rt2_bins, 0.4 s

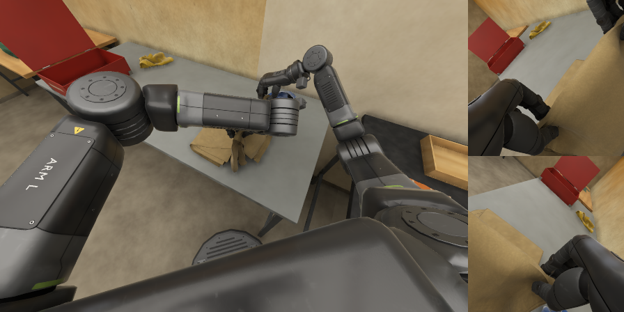R 569 -270 194, 11 15 -98, 59 79 18, 2, tips 21 36 124, 22 55 127, 1 51 126, -12 47 122, -28 49 109. L 423 -138 195, 16 7 -98, -91 -38 -18, 2, tips 18 -37 124, 22 -55 126, 9 -53 126, -13 -49 122, -27 -49 109. Base. Head -14 54. Camera 75 -21 595, 54 -14 -83, -25 -97 0

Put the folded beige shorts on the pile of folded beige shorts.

0 145 145 104 124 130 128 255 128 128 128 128 128 128 128 128 128 128 128 128 128 128 128 145 146 105 126 132 130 255 128 128 128 128 128 128 128 128 128 128 128 128 128 128 128 128 128 128 128 128
